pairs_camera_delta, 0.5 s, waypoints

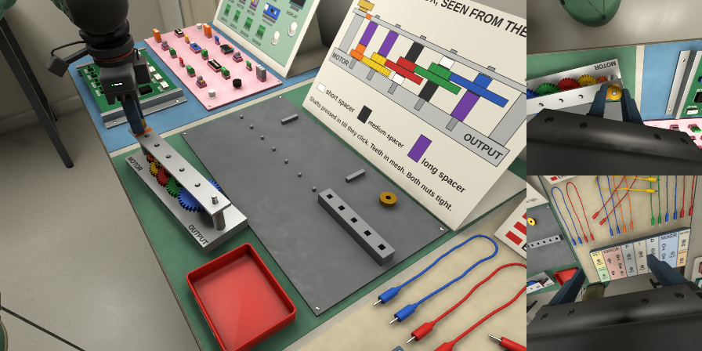R 235 79 194, 4 72 70, 51 59 -63, 110. L -228 -99 679, 5 71 70, -23 -67 70, 25. Camera 485, -4 -72 -70

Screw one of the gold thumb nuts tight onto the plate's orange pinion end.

R: position x=+0 y=+0 z=+0 | L: position x=+0 y=+0 z=+1 rotation rx=+1.8 ry=+30.0 rz=+29.3 grip=+12
